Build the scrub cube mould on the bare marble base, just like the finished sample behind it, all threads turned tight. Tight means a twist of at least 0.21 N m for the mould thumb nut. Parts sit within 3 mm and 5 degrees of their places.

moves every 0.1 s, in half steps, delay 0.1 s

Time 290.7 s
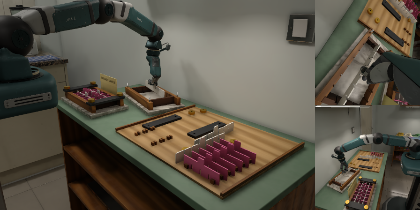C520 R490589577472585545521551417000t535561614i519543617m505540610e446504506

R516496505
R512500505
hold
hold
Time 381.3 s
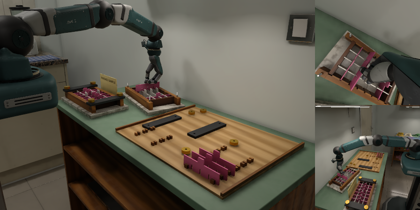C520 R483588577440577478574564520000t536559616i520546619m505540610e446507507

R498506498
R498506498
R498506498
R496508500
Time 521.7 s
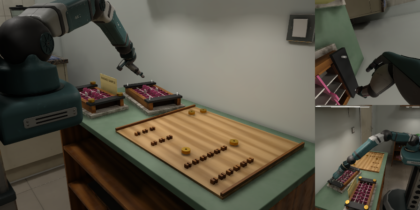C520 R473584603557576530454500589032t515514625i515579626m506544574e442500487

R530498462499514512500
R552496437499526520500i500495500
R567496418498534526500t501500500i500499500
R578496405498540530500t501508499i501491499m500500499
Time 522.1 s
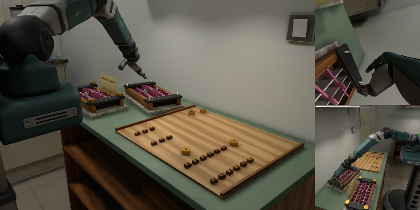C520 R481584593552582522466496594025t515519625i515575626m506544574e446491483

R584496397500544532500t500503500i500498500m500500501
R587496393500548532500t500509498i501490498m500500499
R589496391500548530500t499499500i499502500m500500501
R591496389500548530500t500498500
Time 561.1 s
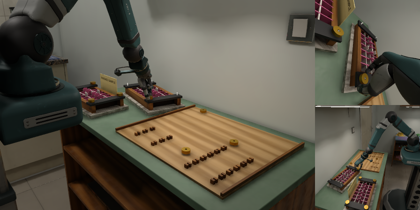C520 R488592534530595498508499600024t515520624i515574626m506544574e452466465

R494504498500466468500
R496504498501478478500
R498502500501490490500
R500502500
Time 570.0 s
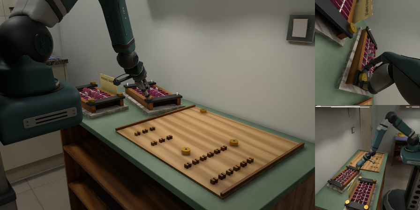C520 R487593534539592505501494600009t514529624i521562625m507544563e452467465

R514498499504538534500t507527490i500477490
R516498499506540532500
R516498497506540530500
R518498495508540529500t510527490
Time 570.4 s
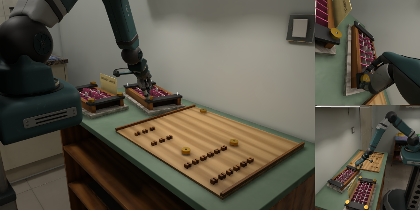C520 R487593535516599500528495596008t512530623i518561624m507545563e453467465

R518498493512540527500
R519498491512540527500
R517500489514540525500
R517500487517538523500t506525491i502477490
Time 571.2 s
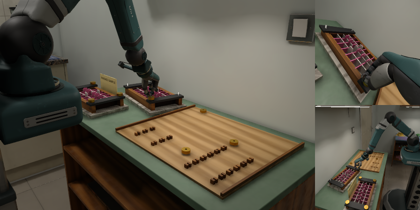C520 R488593535491599514565495576000t522548618i517556623m507545563e455467464

R502500498500500500500t497510496i504478490
Ri503477490
Rt497510496
Rt497512495i505477489
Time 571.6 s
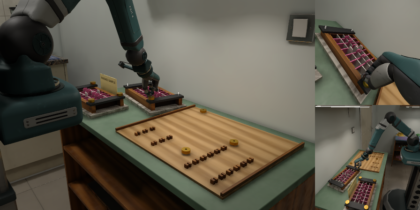C520 R488593536490598515565495576000t522548619i517554624m507545563e455467464

R500500492i504476488
R500500498500500500500t496513494
Rt497513494
Rt497512493
Ri504477489
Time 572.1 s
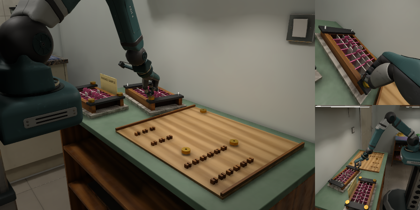C520 R488593536491598515565495576000t522548619i516554624m507545563e455467464

R500500500t497511493i504478489
hold
Rt498511493i504479489
Rt498510493i503480490
Rt498510493i503481490
Rt497503496i502489494m500500502
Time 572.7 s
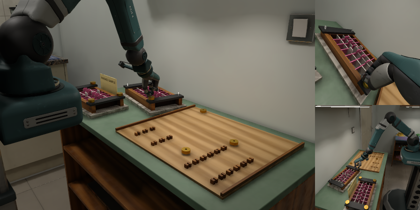C520 R488593536490598515565495576000t522547618i517552624m507545563e455468465

Rt495486502i498508502m500497504
Rt494473504i496524504m500499507
Rt495472504i497527505
Rt497479502m500500504
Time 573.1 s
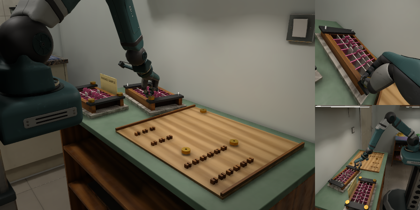C520 R488593536490598515565495576010t518529621i515566627m507543568e455468465

Rt498490501m500500502
Rt499498501i500504500m500500502
Rt500501502m499500502
Rt500503501m499500502
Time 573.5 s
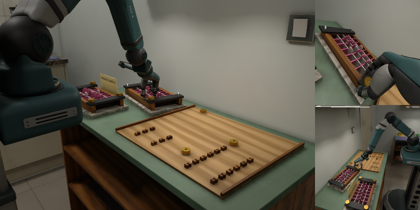C520 R488593536490598515565495576031t516516622i514581628m507543571e455468465

Rt500502501m500500502
Rm500500502
Rt499501501
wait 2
Rt500501500
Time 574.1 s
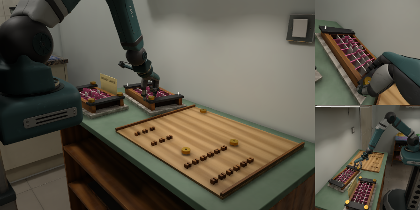C520 R488593536490598515565495576028t515519624i514582628m506543574e455468465

hold
hold
hold
hold
hold
hold
hold
Rt500501500
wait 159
R503480490498502502500t500502500i500518496
R509460483i500512498
R529452484496502498500i500508499
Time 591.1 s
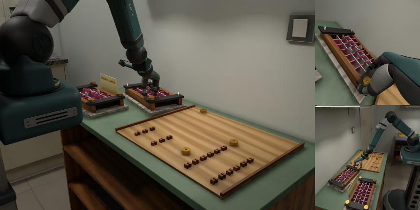C520 R488590535490598514566496575031t515520624i514590627m506543574e455466464

R557460487494502496500i500497501
R593476490492506494500
R619492485490508493500
R631500482490508493500t500497500i501498499
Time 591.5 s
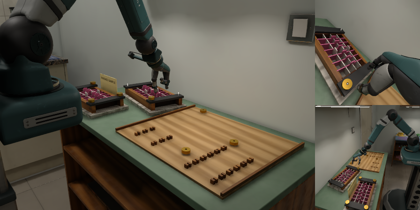C520 R506584532494599509568497573030t515522624i514591627m506543574e460464458

R635500482490506493500
R633500480490506493500t500497500i501498499
R631504480490506495500t500497500i500495499
R615522481492506496500i500493499
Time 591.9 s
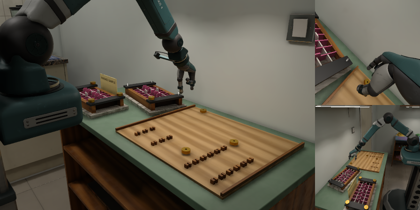C520 R533584528498600502572500570032t515518624i515587626m506543574e471472457

R593542486494504496500i500492500
R557552489t500498500i500489500
R524546493t500503500i500497500
R506526496t501516498i501487498m500500498
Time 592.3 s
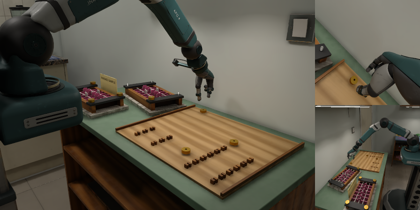C520 R546593526499600499573501568028t515517624i515577626m506543574e479483458

Rt500503500i500496500m500501500
R500502498500500500500t500502500i500495500
Rt501511498i502486497m500500499
R500500500t500498501i500501500m500500501
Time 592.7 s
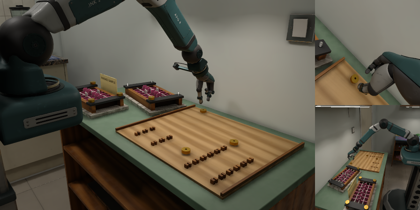C520 R546594526499600499573501568015t516525624i516568625m506544573e479484459

R500502502
R500516506
R497534510
R495546514502498498500
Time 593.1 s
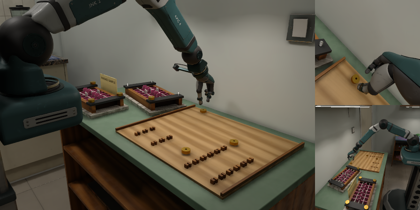C520 R546598527499600499573501569021t515522625i516572625m506544574e480486460

R497548514
R498540506
R500528502
hold
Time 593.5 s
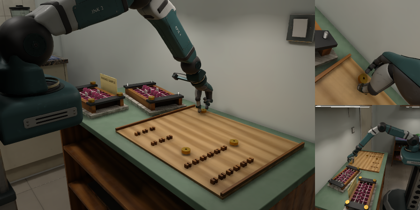C520 R546606529500600500572500569021t515522625i516573625m506544574e481492462

R498504500
hold
hold
R500500500t500506500i500495500
hold
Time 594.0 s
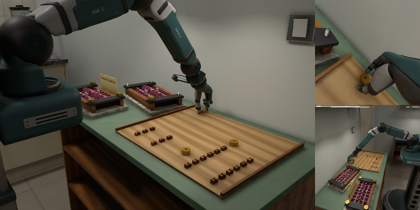C520 R546606529500600500572500569020t515523625i515572625m506544574e482493462

Rt500506500
Rt500506500i500495500
Rt500505500i500495500
Rt500500499i500498500
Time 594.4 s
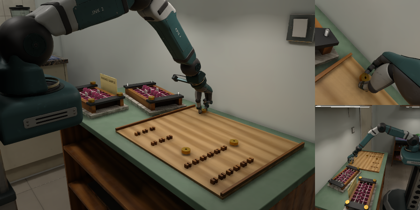C520 R546606529500600500572500569011t515529625i516567626m506544574e482493462

Rt500504499i500496499m500500499
Rt501509497i501492497m500500497
Rt501513497i501489497
Rm500500497
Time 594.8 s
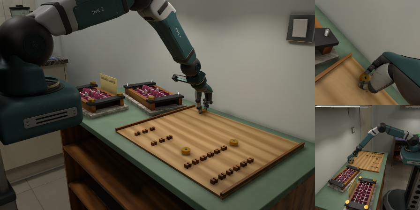C520 R546607529500600500572500569010t515529624i516566625m506544572e482493462

Ri501489497m500500497
Rm500500497
Rm500500497
R500496500
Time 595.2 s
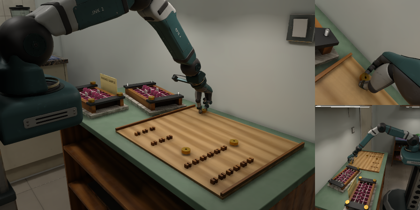C520 R546607529500600500572500569010t516530624i515566625m506544569e482493462

R500482500m500500497
R500462500
R500438500m500500497
R496420504
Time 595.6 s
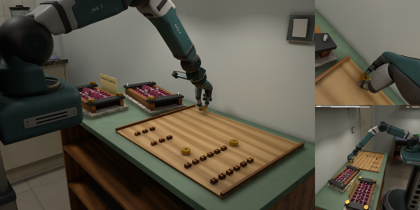C520 R546599529500600500572500569010t516530624i515566625m506544566e480488461

R481414515500496500500t500511497m500501498
R460422530500492500500
R437450550498486500500
R420478565498482500500
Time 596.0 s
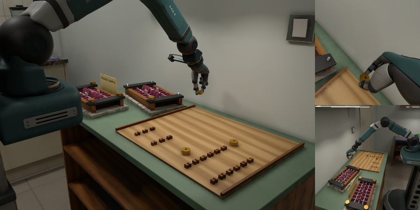C520 R538584535501600500568499573010t515530624i515566625m506545564e474478460

R418496567500482502500
R424500559500484502500
R441500544500488500500
R460500532500492500500
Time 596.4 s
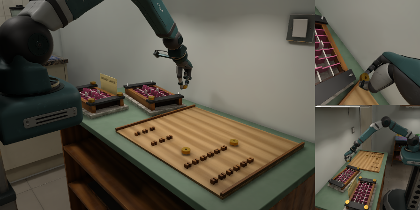C520 R524584546500600499560500580010t515530624i515566625m506545564e468477464

R479500517
hold
R498500502
hold
hold
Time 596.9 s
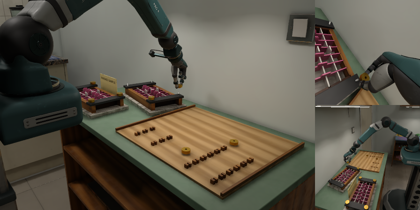C520 R521584548500600500558500581010t515530624i515566625m506545564e466478466

hold
R500502500
R498506502
R498510502500500500500
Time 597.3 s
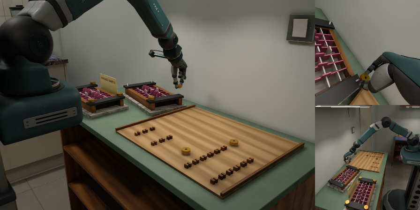C520 R521585549500600500558500581010t515530624i515566625m506545564e466478466

R498510504
R498510504
R498510504
R498512502
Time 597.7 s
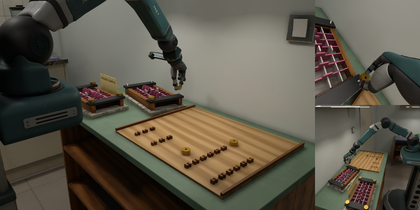C520 R520587550500600500558500582010t515530624i515566625m506545564e466480467

R500512500
R500512500
R500510500
R500508500
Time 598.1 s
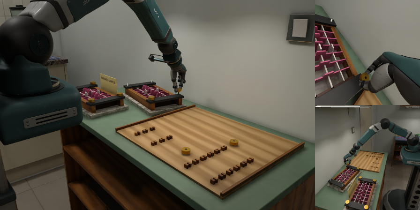C520 R520589550500600500558500582010t515530624i515566625m506545564e467481468

R500506500
R500508500
R500510500
R500510500
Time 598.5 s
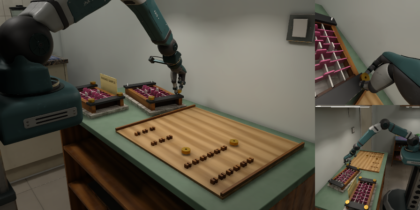C520 R520591550500600500558500582010t515530624i515566625m506545564e467482468

R500508500
hold
R498502500
hold
R498502500500500500500
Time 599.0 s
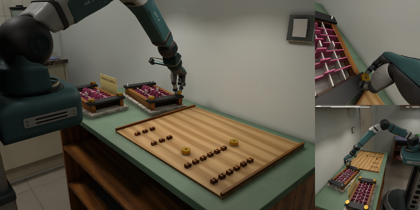C520 R520592550500600500558500582010t514530624i515566625m506545564e467483469

R500502500504508504500
R502502498511524513500
R504502496519538521500
R504502494525544524500
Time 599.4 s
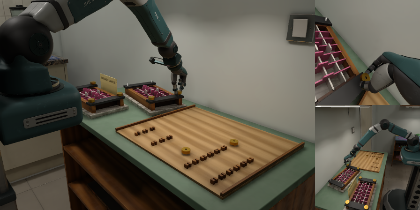C520 R520592550494600506566500575010t513530624i515566625m506545564e468483468

R504502494527546524500
R502504492531546522500
R502504492535544520500
R501506490539544518500
